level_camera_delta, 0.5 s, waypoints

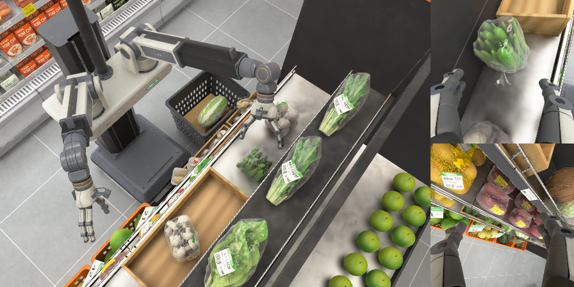R -353 1157 261, 18 77 -62, -12 -60 -79, 125, tips 0 -72 145, 12 71 147, -12 71 146. L 204 1099 554, -1 78 -63, -90 27 35, 126, tips 0 74 145, 12 -73 147, -12 -73 147. Camera 1196, 3 90 44, 100 -3 0

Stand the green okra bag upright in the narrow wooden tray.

R500500500500500500501t500500500i500500500m500500500 L503505473480496518500t500499501i500501501m500501501
